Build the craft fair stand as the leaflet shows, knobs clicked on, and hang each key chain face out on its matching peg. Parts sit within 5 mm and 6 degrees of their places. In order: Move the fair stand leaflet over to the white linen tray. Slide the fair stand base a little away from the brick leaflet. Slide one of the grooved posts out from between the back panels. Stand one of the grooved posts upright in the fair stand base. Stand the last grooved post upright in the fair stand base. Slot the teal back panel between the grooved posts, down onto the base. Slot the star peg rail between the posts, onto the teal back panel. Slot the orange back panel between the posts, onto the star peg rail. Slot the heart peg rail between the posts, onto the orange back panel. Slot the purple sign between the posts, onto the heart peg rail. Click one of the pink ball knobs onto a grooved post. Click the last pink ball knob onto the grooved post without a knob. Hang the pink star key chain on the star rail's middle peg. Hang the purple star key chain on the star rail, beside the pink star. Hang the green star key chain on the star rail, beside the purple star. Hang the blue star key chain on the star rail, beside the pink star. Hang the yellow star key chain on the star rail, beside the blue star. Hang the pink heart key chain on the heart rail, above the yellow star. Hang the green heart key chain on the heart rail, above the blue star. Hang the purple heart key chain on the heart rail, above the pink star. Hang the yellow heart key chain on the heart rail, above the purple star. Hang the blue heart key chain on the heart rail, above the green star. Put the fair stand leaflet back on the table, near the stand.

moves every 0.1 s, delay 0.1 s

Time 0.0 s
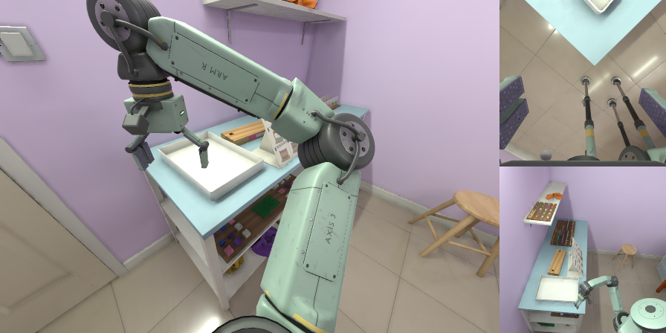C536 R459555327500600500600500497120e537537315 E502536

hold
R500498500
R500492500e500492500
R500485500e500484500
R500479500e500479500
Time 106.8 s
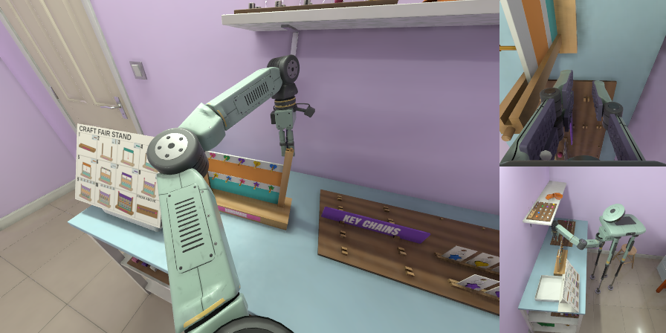C536 R538575377519598493533500594022e466546321 E503536

R551524476
R551525472500501499500
R548524473e517503507
R549525472
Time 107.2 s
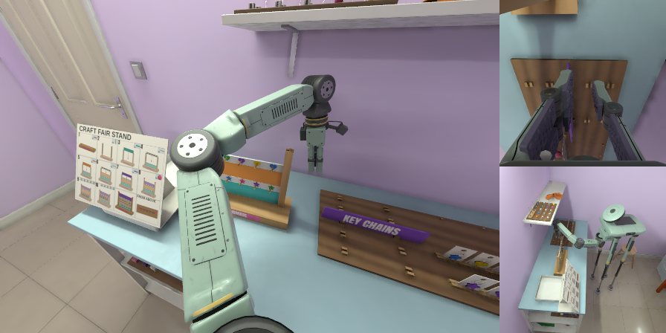C536 R563587365519598493534500594022e476549326 E503536

R549525472
R550525472
R548524473
R548525472500501499500
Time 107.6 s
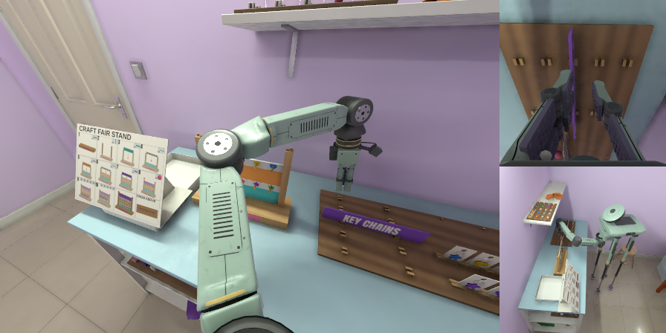C536 R582596355519598493534500594022e485550328 E503536

R548525473
R544523476
R539522478
R525520486
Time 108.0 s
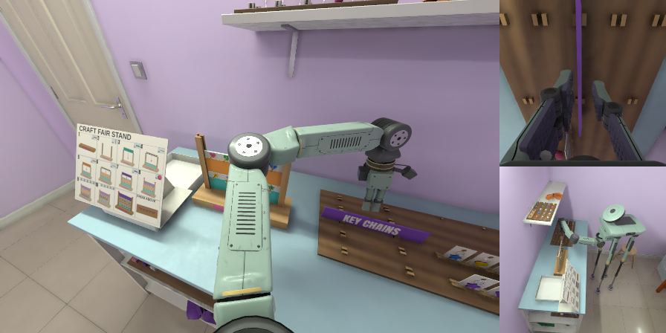C536 R602607343519598493535500594022e500554331 E503536

R512519493
R503511499
hold
hold
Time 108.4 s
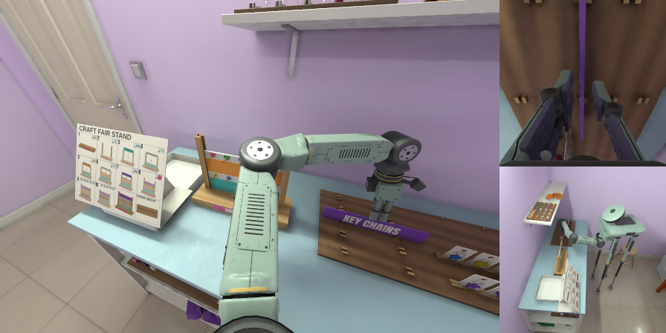C536 R608613340520598493535499594022e506557332 E503536

hold
hold
R500512500
R500524500
R500529500499500500500
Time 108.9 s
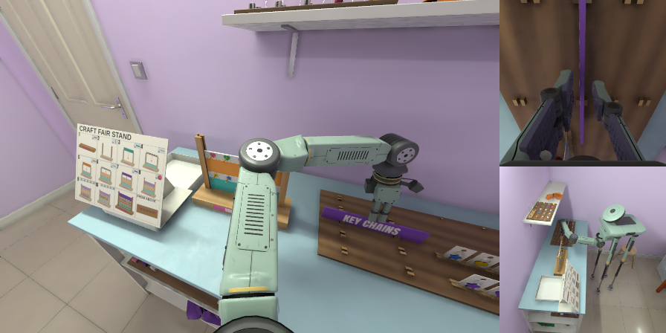C536 R608617340520598493535500594022e506558332 E503536

R500526500
R499520500
R500513500
R500507500
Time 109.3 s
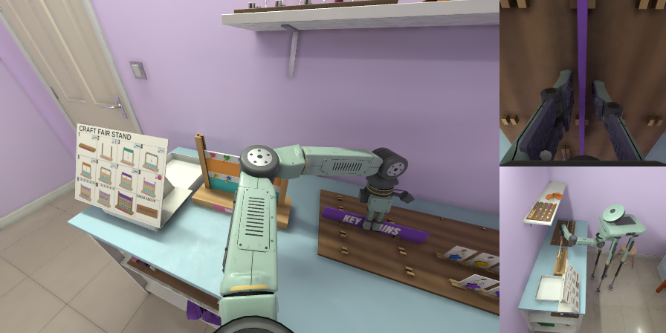C536 R607627340520598492535500594022e506563334 E503536

hold
R500500500
R500500500500500500478
hold
hold
